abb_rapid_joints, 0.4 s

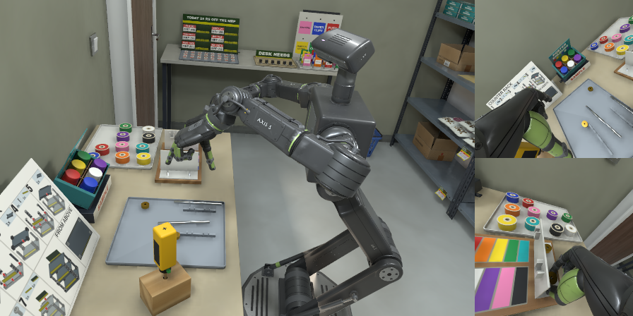R joints 70 56 -79 108 45 -66 85, 541 -230 887, 8 24 -97, 94 -35 -1, 10, tips 15 29 124, 17 63 125, 6 45 62, -10 43 56, -22 42 51. L joints -24 112 46 113 93 -70 41, 449 330 1127, 1 0 -100, -100 -1 -1, 72, tips 15 12 123, 15 -105 124, 6 -44 74, -10 -40 66, -21 -39 60. Torso joints 393. Base. Camera 303 1178 1652, 2 -87 -50, -99 -8 9
T_ROB_R: MoveAbsJ [70.4,55.9,-79.5,108.0,44.9,-65.9,84.5], vmax, fine, tool0;
T_ROB_R: g_MoveTo 10.4;
T_ROB_R: Set_thumb [15.2,28.8,123.8];
T_ROB_R: Set_index [17.4,63.3,125.1];
T_ROB_R: Set_middle [6.3,44.9,62.3];
T_ROB_R: Set_ring [-10.4,43.2,55.6];
T_ROB_R: Set_little [-21.9,41.5,50.6];
T_ROB_L: MoveAbsJ [-23.8,111.5,45.9,113.5,92.6,-70.5,41.1], vmax, fine, tool0;
T_ROB_L: g_MoveTo 71.9;
T_ROB_L: Set_thumb [15.1,12.3,123.0];
T_ROB_L: Set_index [15.4,-105.4,123.8];
T_ROB_L: Set_middle [6.1,-43.8,74.4];
T_ROB_L: Set_ring [-9.8,-40.2,66.5];
T_ROB_L: Set_little [-21.1,-38.9,59.7];
Set_torso [393.0];
Set_base [0.0,0.0,0.0];

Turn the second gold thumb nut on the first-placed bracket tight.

T_ROB_R: MoveAbsJ [70.4,55.8,-79.5,108.1,44.7,-66.1,85.1], vmax, fine, tool0;
T_ROB_R: g_MoveTo 0.0;
T_ROB_R: Set_thumb [28.5,60.0,110.6];
T_ROB_R: Set_index [20.4,35.3,112.1];
T_ROB_R: Set_middle [6.3,45.0,62.2];
T_ROB_R: Set_ring [-10.2,42.8,55.7];
T_ROB_R: Set_little [-21.5,41.5,50.6];
T_ROB_L: MoveAbsJ [-28.4,109.9,51.9,113.7,91.1,-72.9,41.3], vmax, fine, tool0;
T_ROB_L: g_MoveTo 71.8;
T_ROB_L: Set_thumb [15.0,11.9,123.1];
T_ROB_L: Set_index [15.5,-105.6,124.2];
T_ROB_L: Set_middle [6.2,-43.7,75.0];
T_ROB_L: Set_ring [-9.8,-40.1,66.3];
T_ROB_L: Set_little [-21.1,-38.8,60.0];
Set_torso [394.0];
Set_base [-0.2,-0.1,0.0];
